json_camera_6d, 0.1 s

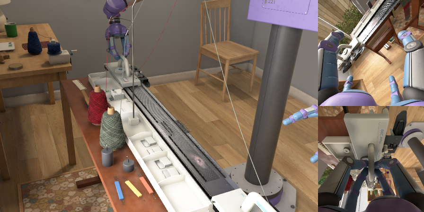R -209 -268 1836, 16 99 4, 91 -13 -40, 19, tips 0 -20 176, 18 5 174, 4 19 176, -17 -4 174. L 489 107 1115, -84 55 5, -26 -47 85, 195, tips 0 110 179, 110 0 179, 0 -110 179, -110 0 179. Camera 728, 3 -88 -47
{"right": {"position": [-0.209, -0.268, 1.836], "rotation": [0.393, -0.103, 0.914, 0.905, -0.133, -0.404], "gripper": 0.019, "thumb": [0.000, -0.020, 0.176], "index": [0.018, 0.005, 0.174], "middle": [0.004, 0.019, 0.176], "ring": [-0.017, -0.004, 0.174]}, "left": {"position": [0.489, 0.107, 1.115], "rotation": [-0.484, -0.696, -0.531, -0.259, -0.466, 0.846], "gripper": 0.195, "thumb": [0.000, 0.110, 0.179], "index": [0.110, 0.000, 0.179], "middle": [0.000, -0.110, 0.179], "ring": [-0.110, 0.000, 0.179]}}

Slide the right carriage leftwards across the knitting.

{"right": {"position": [-0.200, -0.260, 1.819], "rotation": [0.394, -0.095, 0.914, 0.904, -0.138, -0.404], "gripper": 0.004, "thumb": [0.000, 0.006, 0.158], "index": [-0.013, -0.006, 0.151], "middle": [-0.002, -0.017, 0.149], "ring": [0.014, 0.003, 0.152]}, "left": {"position": [0.489, 0.107, 1.115], "rotation": [-0.483, -0.696, -0.531, -0.259, -0.466, 0.846], "gripper": 0.195, "thumb": [0.000, 0.110, 0.179], "index": [0.110, 0.000, 0.179], "middle": [0.000, -0.110, 0.179], "ring": [-0.110, 0.000, 0.179]}}
